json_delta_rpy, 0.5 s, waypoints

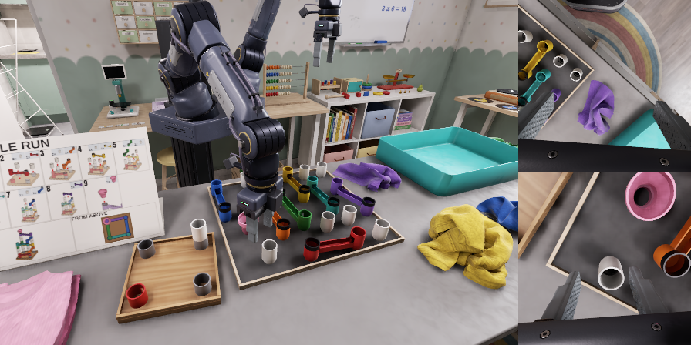R 542 -454 882, 0 0 -100, 0 100 0, 52. L 431 99 1178, 0 0 -100, 0 100 0, 110. Base. Camera 794 -842 1298, -48 72 -50, 83 56 1

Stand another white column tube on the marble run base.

{"right": {"position": {"x": 20.6, "y": 7.5, "z": -22.2}, "rotation": {"roll": -0.1, "pitch": -0.3, "yaw": 0.6}}, "left": {"position": {"x": -0.1, "y": -0.2, "z": -0.1}, "rotation": {"roll": 0.0, "pitch": 0.1, "yaw": 0.0}}}
